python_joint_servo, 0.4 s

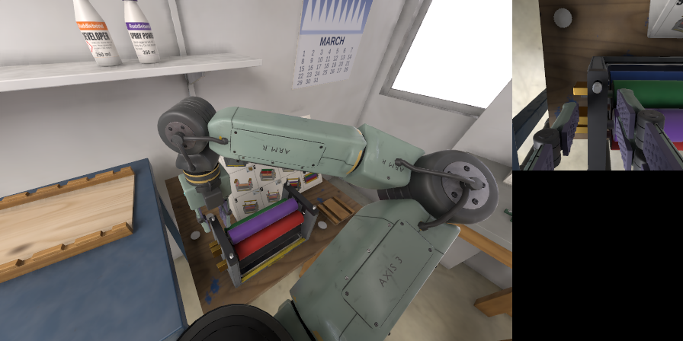R joints 75 110 -56 134 -52 97 52, 497 8 999, 0 0 -100, 27 -96 0, 34. Torso joints 615. Base. Head -15 39. Camera 238 -23 1355, 74 -21 -64, -27 -96 0
arm.servo_j([1.305, 1.924, -0.982, 2.347, -0.906, 1.700, 0.916])
arm.gripper.move(0.034)
torso.move(0.615)
base.move(0.000, 0.000, 0.000)
head.move(-0.270, 0.689)

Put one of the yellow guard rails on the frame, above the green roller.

arm.servo_j([1.190, 1.950, -0.925, 2.241, -0.861, 1.778, 0.754])
